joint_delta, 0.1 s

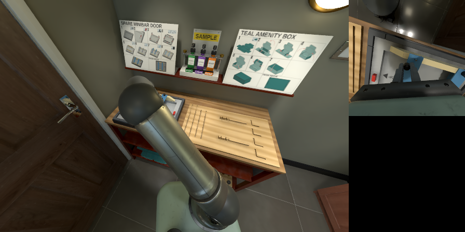R joints -56 40 -40 95 30 56 4, 523 254 114, 0 -1 -100, -3 100 -1, 17. Torso joints 469. Base. Camera 10 146 697, 65 -4 -75, -6 -100 0

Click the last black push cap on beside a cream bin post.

R491515504472505512521483 B500500500
